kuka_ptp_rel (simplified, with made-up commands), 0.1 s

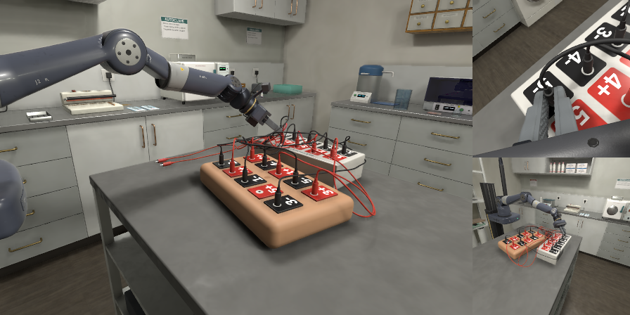R joints 0 82 20 -40 38 54, 890 -85 949, 68 -40 -62, -50 -86 0, 10. Torso joints 549. Base. Camera 190 -686 1170, 61 72 -34, 77 -64 2

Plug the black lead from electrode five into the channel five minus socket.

PTP_REL {A1 -0.01, A2 0.01, A3 0.13, A4 -0.12, A5 -0.10, A6 0.16}
GRIP(0.0)
